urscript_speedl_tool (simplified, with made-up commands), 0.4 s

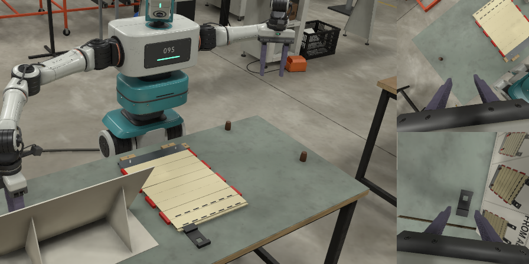R -455 938 1047, 1 100 1, 60 0 -80, 70. L 337 683 1656, 1 98 -18, -100 0 -9, 65. Base. Camera 1006, 4 50 86, 100 -8 0

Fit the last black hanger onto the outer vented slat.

right: speedl(in_tool([-0.008, -0.002, 0.016, 0.00, 0.00, 0.14]), a=5)
right: rq_move(116)
left: speedl(in_tool([0.000, 0.000, 0.000, 0.00, 0.00, 0.00]), a=5)
left: rq_move(126)
set_base([0.000, 0.000, 0.000])
